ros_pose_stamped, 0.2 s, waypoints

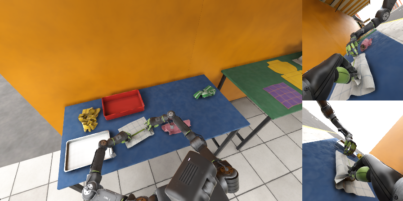R 584 27 846, 2 54 -84, 5 84 54, 0, tips 15 47 124, 22 51 126, 2 46 125, -12 47 122, -28 88 110. L 549 202 842, 17 -53 -83, -27 79 -56, 0, tips 14 -40 125, 21 -51 126, 4 -49 125, -12 -47 122, -27 -49 109. Base. Camera -25 188 1909, 64 -19 -74, -30 -95 -2
right_pose: {position: {x: 0.5843, y: 0.0275, z: 0.8456}, orientation: {x: 0.028, y: 0.959, z: 0.281, w: 0.001}}
right_gripper: {position: 0.0000}
right_thumb: {thumb_x: 0.0146, thumb_y: 0.0468, thumb_z: 0.1244}
right_index: {index_x: 0.0221, index_y: 0.0515, index_z: 0.1260}
right_middle: {middle_x: 0.0024, middle_y: 0.0463, middle_z: 0.1252}
right_ring: {ring_x: -0.0122, ring_y: 0.0466, ring_z: 0.1217}
right_little: {little_x: -0.0277, little_y: 0.0881, little_z: 0.1096}
left_pose: {position: {x: 0.5489, y: 0.2019, z: 0.8423}, orientation: {x: -0.154, y: 0.944, z: -0.288, w: 0.044}}
left_gripper: {position: 0.0000}
left_thumb: {thumb_x: 0.0135, thumb_y: -0.0398, thumb_z: 0.1250}
left_index: {index_x: 0.0212, index_y: -0.0505, index_z: 0.1257}
left_middle: {middle_x: 0.0038, middle_y: -0.0491, middle_z: 0.1253}
left_ring: {ring_x: -0.0125, ring_y: -0.0469, ring_z: 0.1217}
left_little: {little_x: -0.0273, little_y: -0.0493, little_z: 0.1090}
base: {forward: 0.0000, left: 0.0000, turn_left: 0.000}

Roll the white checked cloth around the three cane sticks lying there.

right_pose: {position: {x: 0.5862, y: 0.0298, z: 0.8517}, orientation: {x: 0.028, y: 0.959, z: 0.281, w: 0.001}}
right_thumb: {thumb_x: 0.0190, thumb_y: 0.0749, thumb_z: 0.1111}
right_index: {index_x: 0.0189, index_y: 0.0320, index_z: 0.1178}
right_middle: {middle_x: 0.0046, middle_y: 0.0389, middle_z: 0.1209}
right_ring: {ring_x: -0.0123, ring_y: 0.0473, ring_z: 0.1218}
right_little: {little_x: -0.0276, little_y: 0.0880, little_z: 0.1098}
left_pose: {position: {x: 0.5524, y: 0.2019, z: 0.8477}, orientation: {x: -0.153, y: 0.946, z: -0.281, w: 0.046}}
left_gripper: {position: 0.0002}
left_thumb: {thumb_x: 0.0186, thumb_y: -0.0709, thumb_z: 0.1107}
left_index: {index_x: 0.0192, index_y: -0.0324, index_z: 0.1180}
left_middle: {middle_x: 0.0047, middle_y: -0.0413, middle_z: 0.1209}
left_little: {little_x: -0.0271, little_y: -0.0496, little_z: 0.1090}
base: {forward: 0.0001, left: 0.0001, turn_left: 0.000}
